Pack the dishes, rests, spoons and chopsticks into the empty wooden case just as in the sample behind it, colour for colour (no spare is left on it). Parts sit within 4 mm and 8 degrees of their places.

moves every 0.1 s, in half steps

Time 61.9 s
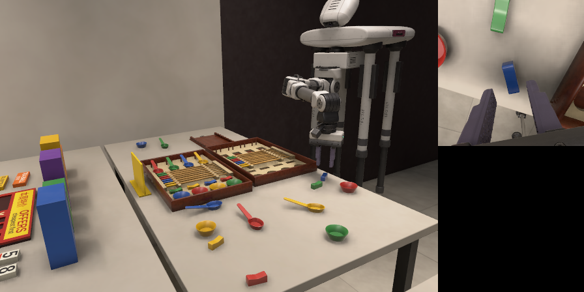C517 R593607531501600500412500548036e581546621

R502524501500502500494
R504546501500504500500
R504556501
R502546501
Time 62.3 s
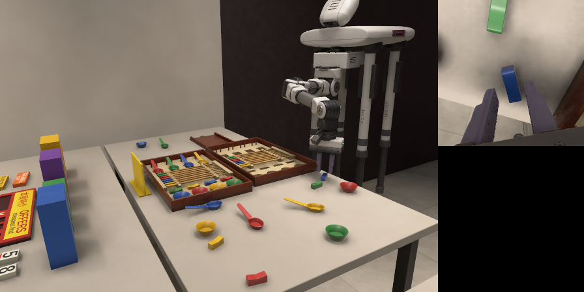C517 R594615531500600500413500550030e580550621

R502530501
R500516500499500502479
hold
hold
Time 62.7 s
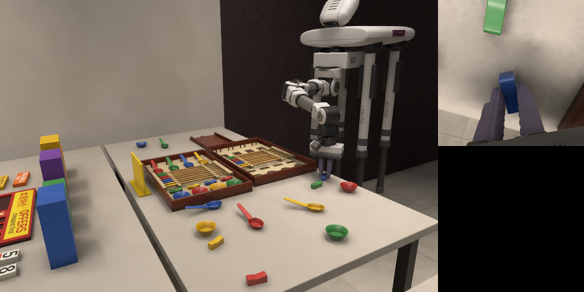C517 R594619531500600500413500550015e580552620

hold
R500484500
R497462503500502500500
R485434509500510500500
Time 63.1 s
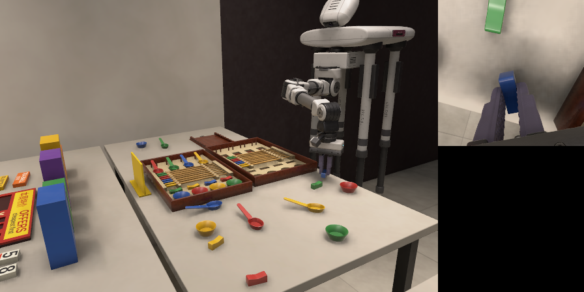C517 R593614532500600500414500551015e580550621

R469420522500518500500
R443436544501526498500
R418464564501532498500
R405486574501536498500
